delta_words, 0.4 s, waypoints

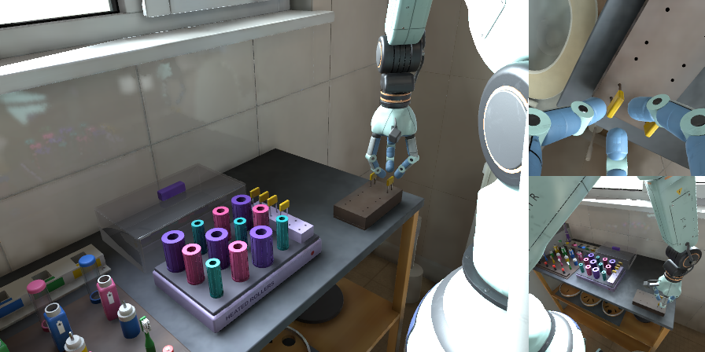R 259 427 829, 2 100 -2, -72 3 70, 21, tips 0 -19 146, 16 9 146, -16 9 147. Base. Camera 1272, -2 46 89, 100 5 0

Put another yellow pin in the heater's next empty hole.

R left 1 down 18 near 1 close 11t500506500i494496501m504498500
